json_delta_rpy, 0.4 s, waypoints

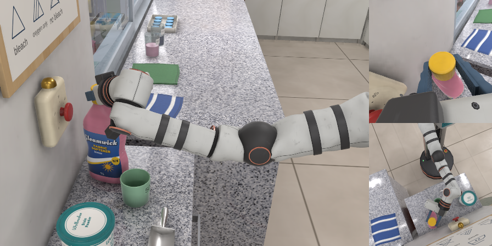R 692 -366 252, 60 -67 -44, -75 -67 -1, 48. Camera 447 463 684, 2 -86 -51, -100 -4 3

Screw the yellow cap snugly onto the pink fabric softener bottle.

{"arm": {"position": {"x": 1.6, "y": 9.7, "z": 7.5}, "rotation": {"roll": -0.6, "pitch": -0.6, "yaw": 25.7}, "grip": 0.40}}
